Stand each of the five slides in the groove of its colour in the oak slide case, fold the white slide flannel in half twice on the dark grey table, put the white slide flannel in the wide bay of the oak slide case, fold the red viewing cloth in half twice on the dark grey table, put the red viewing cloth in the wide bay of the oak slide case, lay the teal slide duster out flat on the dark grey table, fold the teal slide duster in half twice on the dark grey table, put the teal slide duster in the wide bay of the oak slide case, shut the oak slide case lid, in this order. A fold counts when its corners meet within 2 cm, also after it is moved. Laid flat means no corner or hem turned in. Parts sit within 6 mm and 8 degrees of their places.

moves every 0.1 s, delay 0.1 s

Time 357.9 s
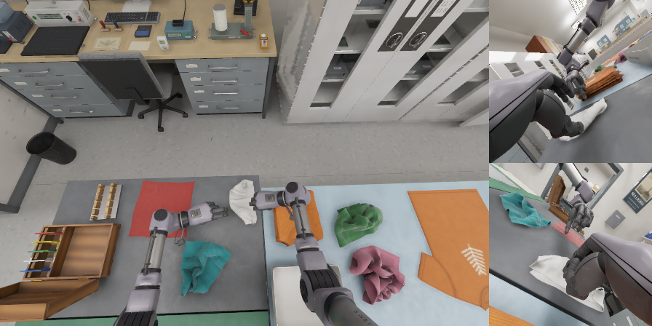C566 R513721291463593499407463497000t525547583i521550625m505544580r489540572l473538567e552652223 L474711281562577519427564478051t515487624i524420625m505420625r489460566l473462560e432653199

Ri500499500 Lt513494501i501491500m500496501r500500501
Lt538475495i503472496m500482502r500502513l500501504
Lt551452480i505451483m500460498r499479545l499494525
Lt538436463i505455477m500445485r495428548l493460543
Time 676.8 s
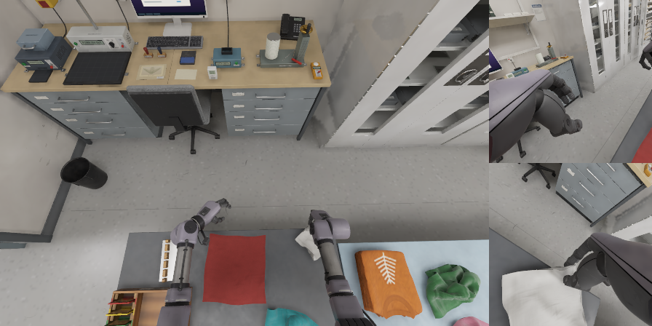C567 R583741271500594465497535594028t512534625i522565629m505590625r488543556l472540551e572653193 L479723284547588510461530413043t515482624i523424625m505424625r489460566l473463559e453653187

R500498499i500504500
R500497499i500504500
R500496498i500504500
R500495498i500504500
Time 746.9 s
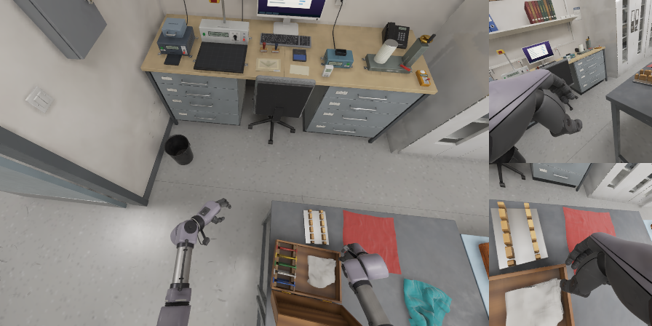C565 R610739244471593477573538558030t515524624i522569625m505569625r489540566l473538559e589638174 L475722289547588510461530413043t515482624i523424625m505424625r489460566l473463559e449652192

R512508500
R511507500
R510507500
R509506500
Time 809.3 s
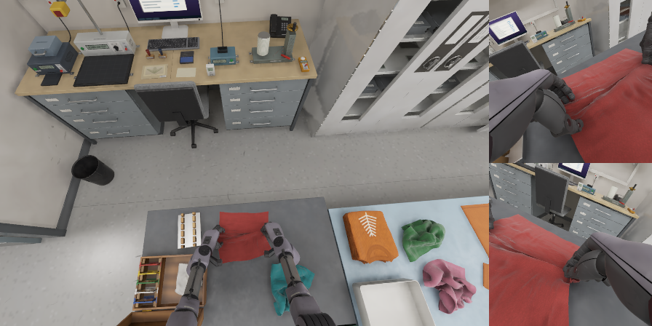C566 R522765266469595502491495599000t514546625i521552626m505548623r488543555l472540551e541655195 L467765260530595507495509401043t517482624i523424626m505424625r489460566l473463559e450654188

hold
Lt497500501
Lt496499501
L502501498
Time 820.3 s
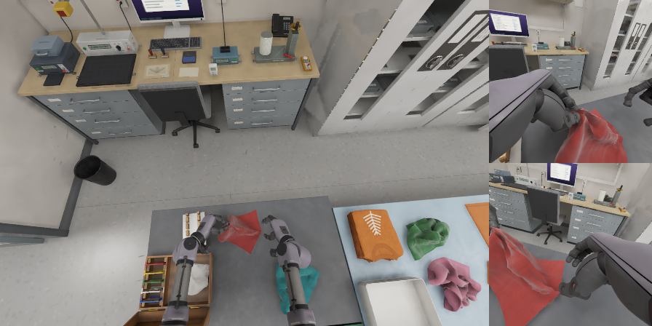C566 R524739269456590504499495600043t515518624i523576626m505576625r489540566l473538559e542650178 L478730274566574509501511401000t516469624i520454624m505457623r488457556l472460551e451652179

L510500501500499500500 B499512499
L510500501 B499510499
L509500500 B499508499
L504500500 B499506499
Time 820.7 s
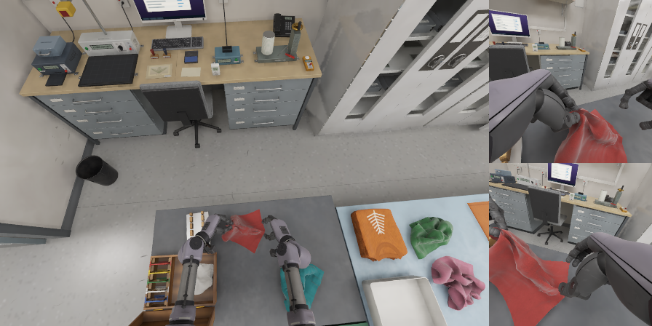C566 R521737270456590504500495600043t515518624i523576626m505576625r489540566l473538559e539648180 L480728276567574509502511401000t516469624i520454624m505457623r488457556l472460551e452650181

hold
L501500500
hold
hold
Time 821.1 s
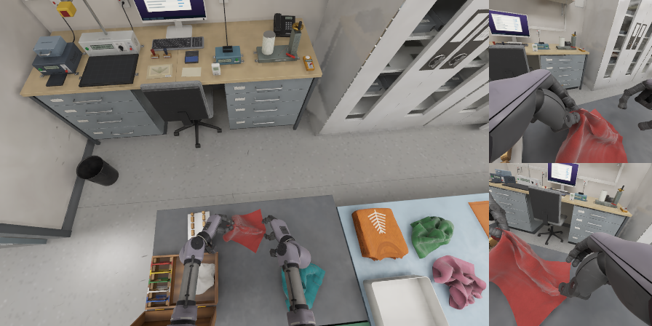C565 R525736267456590504500495600043t515518624i523576626m505576625r489540566l473538559e542646176 L484726272567574509502511401000t516469624i520454624m505457623r488457556l472460551e456648177

hold
hold
hold
hold
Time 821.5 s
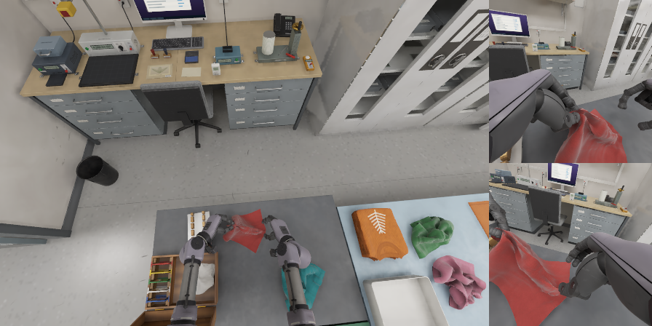C565 R525736267456590504500495600043t515518624i523576626m505576625r489540566l473538559e542646176 L484726272567574509502511401000t516469624i520454624m505457623r488457556l472460551e456648177

hold
hold
hold
hold
hold
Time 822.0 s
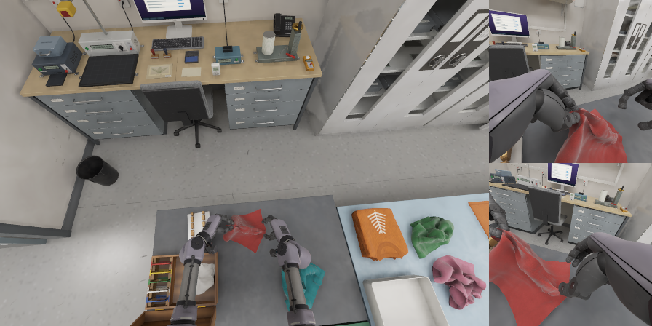C565 R525736267456590504500495600043t515518624i523576626m505576625r489540566l473538559e542646176 L484726272567574509502511401000t516469624i520454624m505457623r488457556l472460551e456648177

hold
hold
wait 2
R499505499500500499500t500501500i500498500m500498500
R499511498500499498500t500503500i500497500
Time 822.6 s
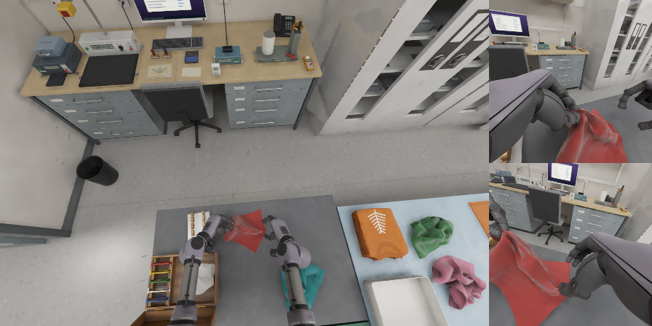C565 R525736267456590504500495600043t515518624i523576626m505576625r489540566l473538559e542646176 L484726272567574509502511401000t516469624i520454624m505457623r488457556l472460551e456648177

R498515498500499498500t501509499i500494499m500496499r500500498l500500499
R498516499501499497500t500501500i500499500m500499500r500499500l500500501
R497518498501499497500i500501500r500500501l500500501
R496519498500499497500r500500501
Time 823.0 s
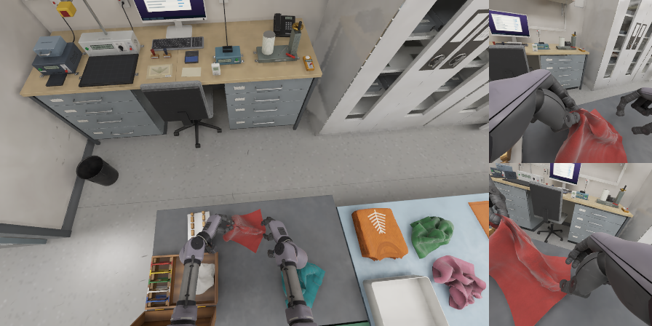C565 R524743266459591504498494600035t515522624i523572626m505573625r489540565l473538559e542647178 L484726272566574509502511401000t516469624i520454624m505457623r488457556l472460551e456648177

R497519499500500496500m500501500
R496519499500499496500
R496519499501499497500
R497517500501499497500
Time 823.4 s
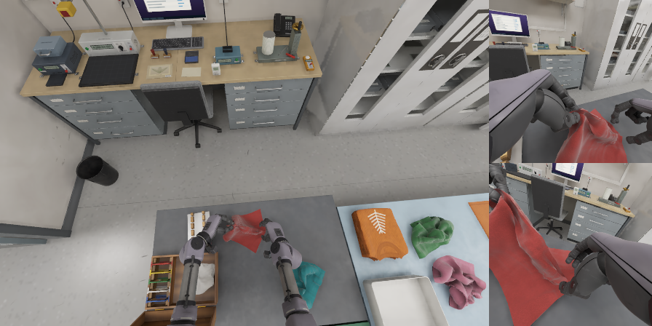C565 R522751265464593504496494600038t515520624i523573626m505574625r489540566l473538560e541648184 L484726272566574509502511401000t516469624i520454624m505457623r488457556l472460551e456648177

R497515500500499497500
R496513500
R497512501500500499500
R499511502
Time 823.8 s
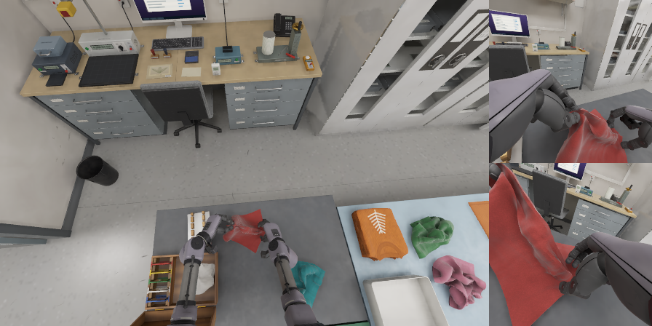C565 R521757265467594504495494600038t515520624i523573626m505574625r489540566l473538560e541650189 L484726272566574509502511401000t516469624i520454624m505457623r488457556l472460551e456648177

R499508502
R500506501
R500504500
R500503500
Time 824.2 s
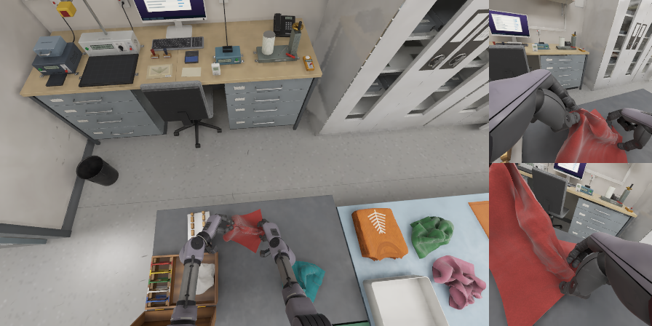C565 R521761266467594504495494600038t515520624i523573626m505574625r489540566l473538560e543650194 L484726272566574509502511401000t516469624i520454624m505457623r488457556l472460551e456648177

hold
hold
hold
Rt499503500i500496499m500497500
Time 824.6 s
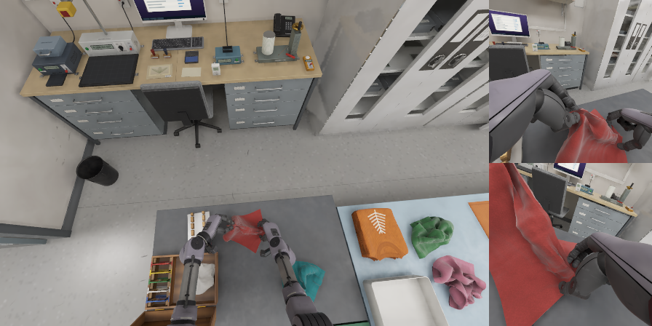C565 R521761266467594504495494600039t516520624i523573626m505573625r489540566l473538560e543650195 L484726272567574509502511401000t516469624i520454624m505457623r488457556l472460551e456648177

Rt499505500i499494499m500496500
Ri500495500
Rt499504500i500497500m500496500
Rt499504500i500497500
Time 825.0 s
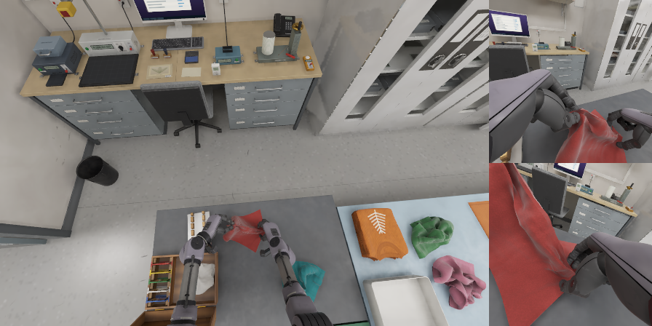C565 R521761266467594504495494600031t516523624i522568625m505570625r489540566l473538560e543650195 L484726272567574509502511401000t516469624i520454624m505457623r488457556l472460551e456648177

Ri500496500m500496501
Rt499504500
Rt499504500i500496500m500496500
Rt499504500i500496500m500496500
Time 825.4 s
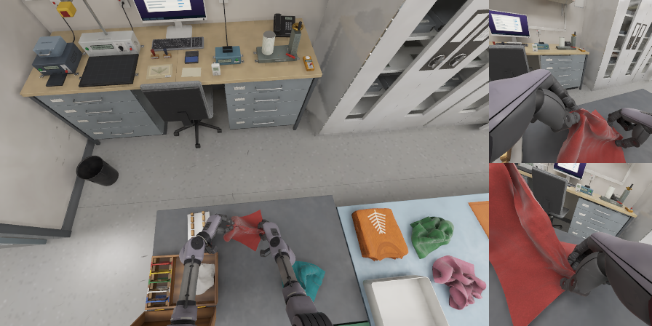C565 R521761267467594505495493600023t516527624i522564625m505567625r489540566l473538560e543650195 L484726272567574509502511401000t516469624i520454624m505457623r488457556l472460551e456648177

Rt500504500i500496500m500496500
Rt500504500i500496500m500496500
Rt500504500i500496500m500496501
Rt499504500i500496500
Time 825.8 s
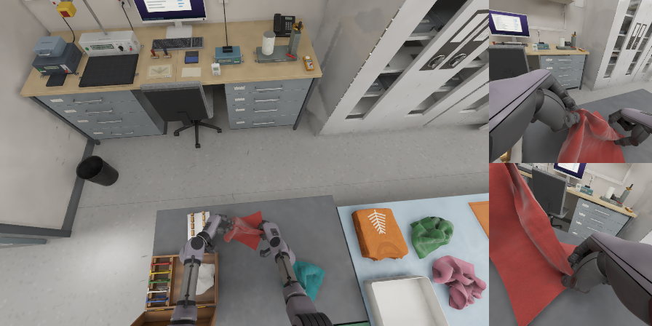C565 R521761266467594505495493600013t516532624i521559625m505562624r489540566l473538560e543650195 L484726272567574509502511401000t516469624i520454624m505457623r488457556l472460551e456648177

Rt499504500i500495500m500496501
Rt500504500i500495500m500496500
Rt500504500i500495500m500496500
Rt500504500i500495500m500496501
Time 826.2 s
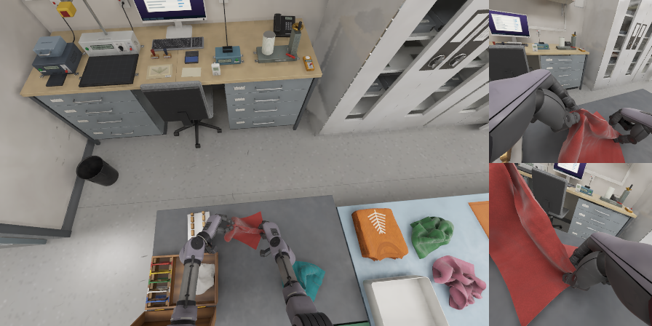C565 R521761267467594505495493600003t515537624i521553625m505557625r489540566l473538560e543650195 L484726272567574509502511401000t516469624i520454624m505457623r488457556l472460551e456648177

Rt500504500i500495499m500497501
Rt500506500i500495499m500496501
Rt500507499m500496500
Rt500506499m500496500
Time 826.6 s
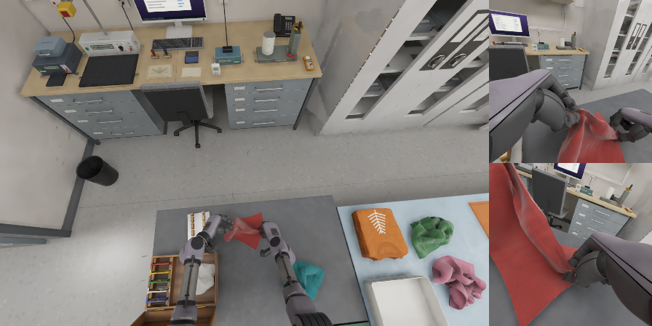C565 R521761267467594505495493600000t514538626i521552626m505553625r489540566l473538560e543650195 L484726272567574509502511401000t516469624i520454624m505457623r488457556l472460551e456648177

Rt501504498i500497499m500496500
Rm500496500
Rm500496500
Rt501510498i500496499m500499500l500500499
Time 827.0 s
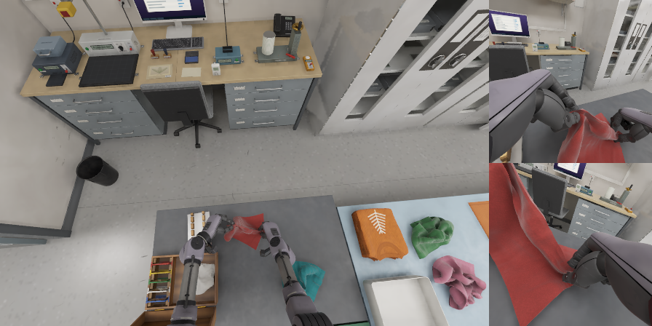C565 R521761267467594505495493600000t514536625i521550625m505550625r489540566l473538560e543650195 L484726272567574509502511401000t516469624i520454624m505457623r488457556l472460551e456648177

Rt502520494i499492497m500496498r500500498l500500498
Rt503529489i499487495m500492495r500500497l500500497
Rt504530487i499484493m500489494r500500497
Rr500500497l500500498
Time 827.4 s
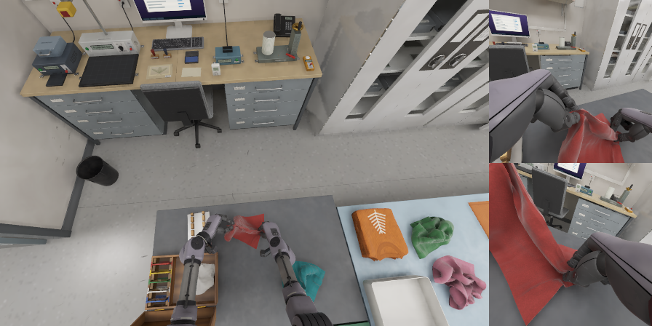C565 R521761267467594505495493600000t514538625i521551626m505550624r489540564l473538558e543650195 L484726272567574509502511401000t516469624i520454624m505457623r488457556l472460551e456648177

Rr500500497l500500498
Rr500500497l500500498
Rr500500497l500500498
Rr500501497l500501498
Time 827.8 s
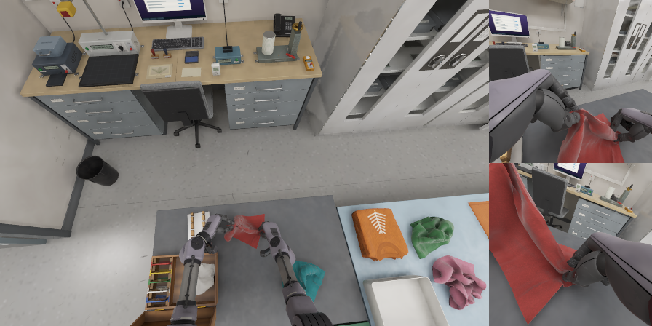C565 R521761267467594505495493600000t515539625i521551626m505550624r489540560l473538555e543650195 L484726272567574509502511401000t516469624i520454624m505457623r488457556l472460551e456648177

Rl500501498
Rr500501498l500501498
Rr500501498l500501498
hold
Rr500501499l500501499
hold
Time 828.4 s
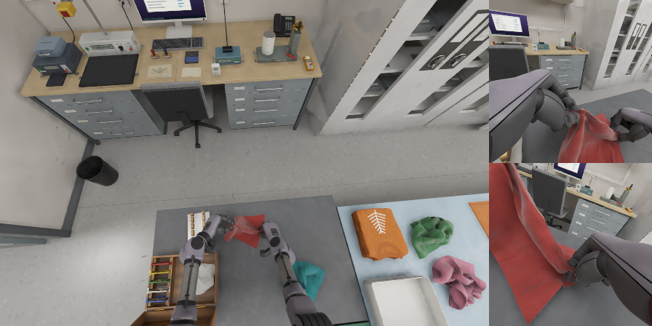C565 R521761267467594505495493600000t515539625i521551626m505550624r488542556l472540551e543650195 L484726272567574509502511401000t516469624i520454624m505457623r488457556l472460551e456648177

R499501497r500501500
R499499497
R499496498
R499494500t503526489i499485494m500491495
R501493500t502519493i499489496m500495497 L499500500
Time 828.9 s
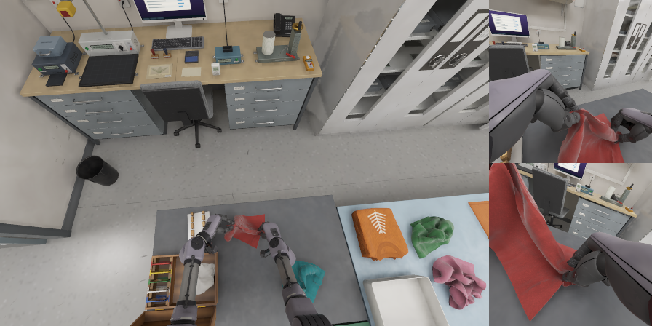C565 R521760266467594504495494600000t515539625i521551626m505549624r488543556l472540551e542650194 L484726272567574509502511401000t516469624i520454624m505457623r488457556l472460551e456648177

R502491500500500502500t502516495i499491497m500496498 L498500500500500501500
R502489500501499504500 L497500499500500502500
R504488501501499504500 L496499500500500502500
R504486501501499504500 L495499500500500502500
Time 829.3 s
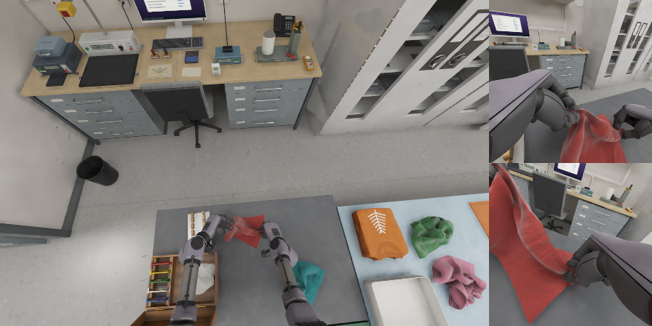C565 R521756266465593505495493600000t515538626i521551626m505550624r488543556l472540551e542650190 L483726272565575509501511401000t516469624i520454624m505457623r488457556l472460551e456648177

R503484502501499505500 L494499500500500503500
R503484501500499506500 L494500499500500503500
R504483502501499506500 L494500499500500503500
R503482503501499506500 L493499499500500503500
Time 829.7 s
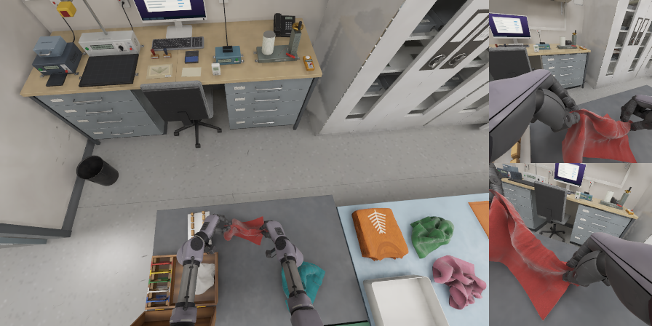C565 R522750267458591505494492599000t515538626i521551626m505550625r488543556l472540551e545649185 L480726272563577509501511401000t516469624i520454624m505457623r488457556l472460551e456648176

R503482503501499506500 L494499499500500503500
R503482503501499506500 L494499500500501503500
R504482502500500504500 L494499500500501503500
R503482503500500502500 L493500499500500503500
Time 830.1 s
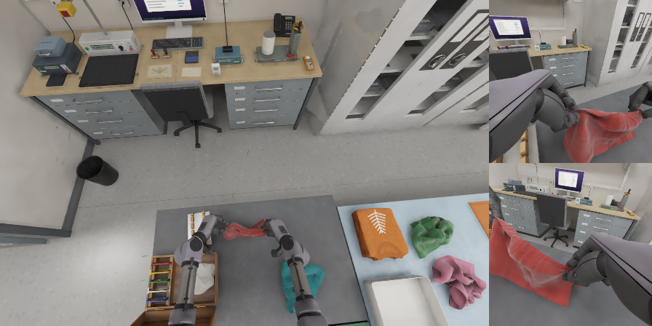C565 R524742268450587506493490599000t515538626i521551626m505550624r488543556l472540551e548649181 L477726272559580509500511401000t516469624i520454624m505457623r488457556l472460551e456648175

R501482503 L493500498499500503500
R501482503 L494500499499500503500
R501483504 L494499500500500503500
R502485503 L494499500500500503500
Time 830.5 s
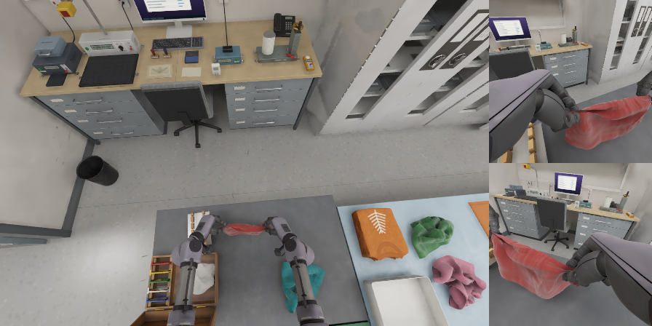C565 R524734269449586506493490599000t515538626i521551626m505550624r488543556l472540551e548648177 L474726271556583508499510401000t516469624i520454624m505457623r488457556l472460551e455648175

R502485503 L495499499500500503500
R501486503 L496500500
R500489503 L496500500500500502500
R500492502500500501500 L496500500
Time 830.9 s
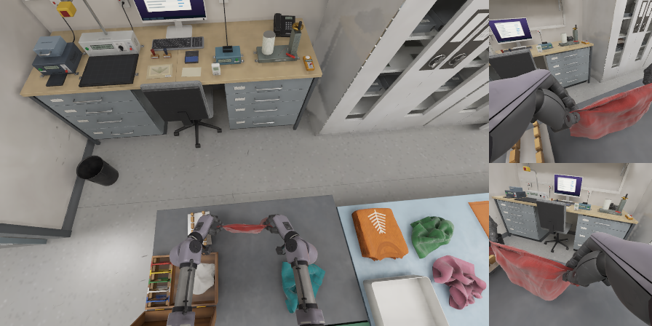C565 R525727270449586506493490599000t515538626i521551626m505550624r488543556l472540551e547647175 L472725271553585508499511401000t516469624i520454624m505457623r488457556l472460551e455647174

R501496501
hold
hold
hold
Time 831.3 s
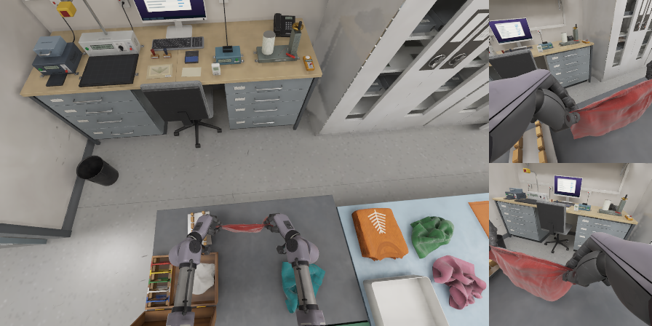C565 R525725271448585505494490599000t515538626i521551626m505550624r488543556l472540551e547647175 L471725271551585508498510401000t516469624i520454624m505457623r488457556l472460551e455647174

R500500500
hold
hold
hold
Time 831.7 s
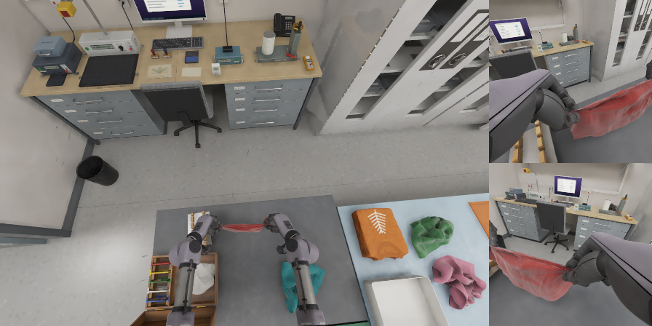C565 R525725271448585506494490599000t515538626i521551626m505550624r488543556l472540551e547647175 L471725271551585508498510401000t516469624i520454624m505457623r488457556l472460551e455647174

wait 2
B500499501
B499496505
B497489513
B496482522
Rt502517494 B495475531
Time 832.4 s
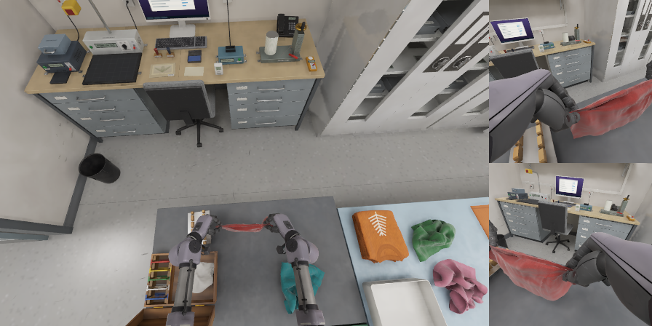C566 R522727275448585505493490599000t515538626i521551626m505550624r488543556l472540551e544648178 L468727274551585509499510401000t516469624i520454624m505457623r488457556l472460551e452649177

Rt502518493i499490496m500495497 B493468539
Rt502517494i499491497m500496498 B492462546
Rt502520493i499490496m500494497 B491457553
Rt503523492i499489496m500493497 B491451559
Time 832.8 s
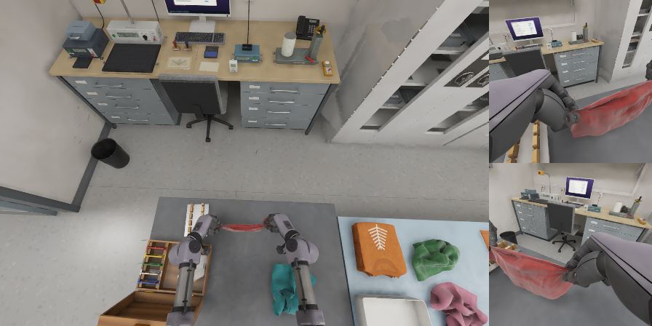C566 R525727277448585504491490599000t514538625i521550626m505549624r488543556l472540551e546648181 L471727275551585509501510401000t516469624i520454624m505457623r488457556l472460551e454649179

Rt503525490i499487495m500492496 B490447564
Rt503528488i499486494m500491495 B490442570
Rt504530487i499484493m500490494 B489439575
Rt504530487 B489436579
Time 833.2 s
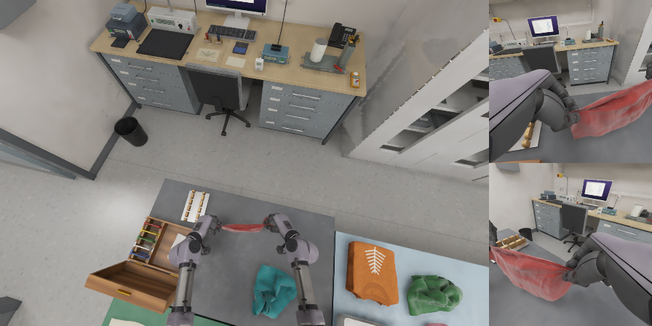C566 R527727277448586504490490599000t514539625i521551626m505549624r488543556l472540551e548648181 L473727275551585510502510401000t516469624i520454624m505457623r488457556l472460551e456649179

B489433582
Rm500489494 B489434581
Rt504527489i499485494m500491495 B488431583
Rt504529487i499484493m500489494 B488433581
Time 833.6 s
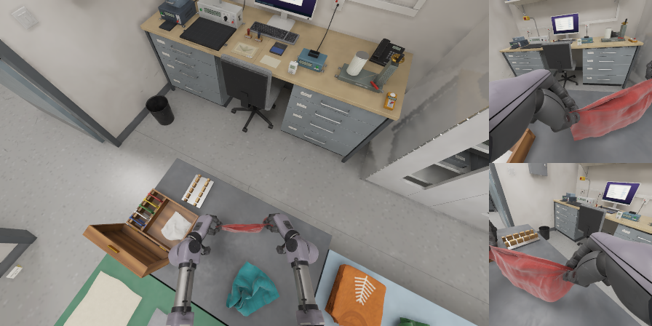C566 R527726275448586504490490599000t514539625i521551626m505549624r488543556l472540551e547648179 L473727273551585510502510401000t516469624i520454624m505457623r488457556l472460551e455649177

Rt504527489i499485494m500491495 B489432583
Rt504529487i499484493m500489494 B489434581
Rt504530487 B489436578
B490440572
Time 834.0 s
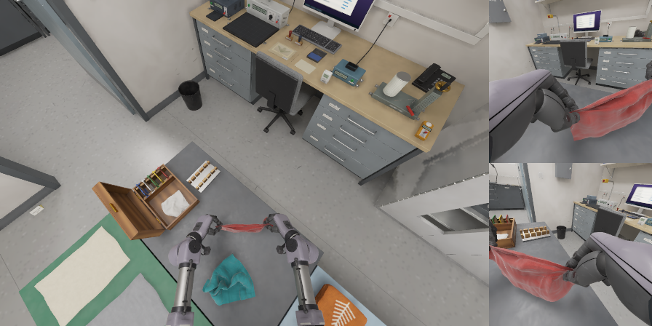C565 R525723280448585506494490599000t514539625i521551626m505550624r488543556l472540551e546644184 L471723281551585508498511401000t516469624i520454624m505457623r488457556l472460551e454645183

B490445568
B490448564
B491452559
B492458551
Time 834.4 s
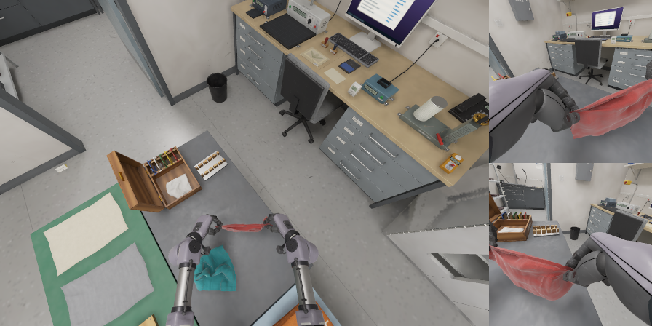C566 R529723273448586503489490599000t514539625i521551626m505550625r488543556l472540551e551644177 L475723270551585510503510401000t516469624i520454624m505456623r488457556l472460551e460645174

Rt504529487 B493464544
Rt503521492i499488495m500493496 B494471536
Rt503519493i499489496m500494497 B495477529
Rt502516495i499490497m500495498 B496483521
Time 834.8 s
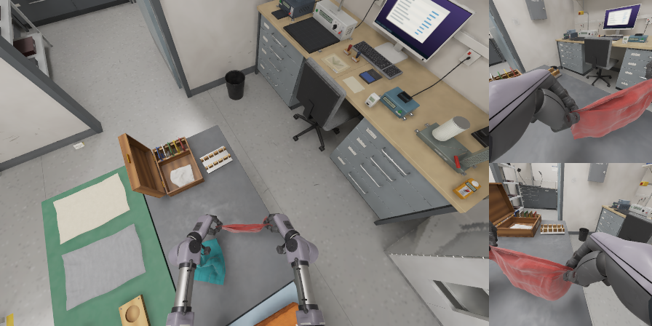C566 R525728269448585505492490599000t514539625i521551626m505550625r488543556l472540551e547649173 L471728268551585509500510401000t516469624i520454624m505456623r488457556l472460551e455650171

B497490512
hold
hold
hold
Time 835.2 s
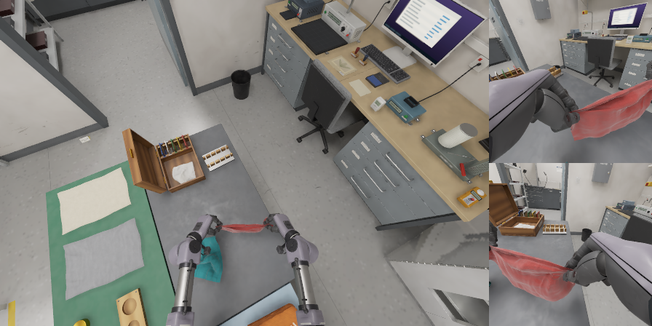C565 R527726279448585505492490599000t514539626i521551626m505550625r488543556l472540551e550648183 L473727279551585509500510401000t516469624i520454624m505456623r488457556l472460551e458649181

hold
hold
hold
hold
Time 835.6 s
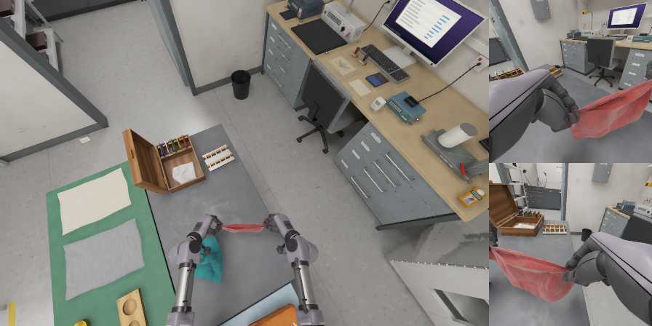C565 R527726279448585505492490599000t514539626i521551626m505550625r488543556l472540551e550648183 L473727279551585509500510401000t516469624i520454624m505456623r488457556l472460551e458649181

hold
hold
R500499500 L500499500
Re499504497 Le502504497
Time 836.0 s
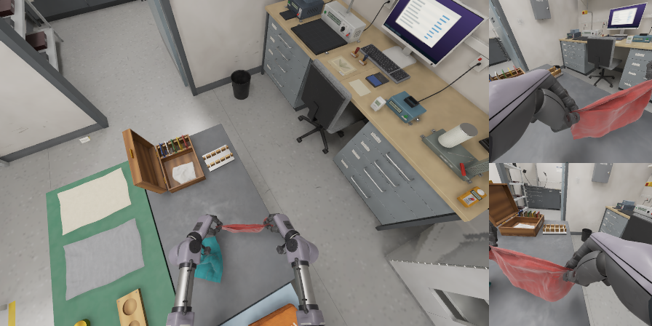C565 R527726279448585505492490599000t514539626i521551626m505550625r488543556l472540551e550648183 L473727279551585509500510401000t516469624i520454624m505456623r488457556l472460551e458649181

Re498508495 Le503508495
Re497511494 Le504512494
Re496513493 Le504513493
Re495515493 Le505515493
